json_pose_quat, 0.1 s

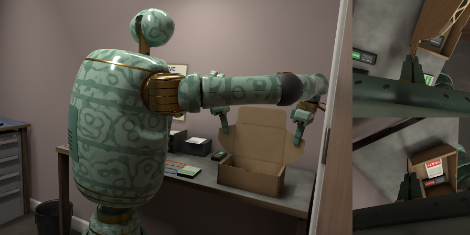R 622 -208 181, -7 16 -99, -88 -47 -1, 2. L 462 12 182, 20 -20 -96, -73 -69 -1, 2. Base. Camera -212 -918 410, 42 89 -16, 91 -42 5
{"right": {"position": [0.622, -0.208, 0.181], "rotation": [0.048, -0.855, 0.512, 0.072], "gripper": 0.002}, "left": {"position": [0.462, 0.012, 0.182], "rotation": [0.052, 0.909, -0.392, 0.133], "gripper": 0.002}, "base": [0.000, 0.000, 0.000]}

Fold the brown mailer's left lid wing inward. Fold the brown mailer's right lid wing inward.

{"right": {"position": [0.611, -0.211, 0.182], "rotation": [0.057, -0.772, 0.629, 0.068], "gripper": 0.000}, "left": {"position": [0.456, 0.003, 0.183], "rotation": [0.038, 0.955, -0.261, 0.139], "gripper": 0.000}}
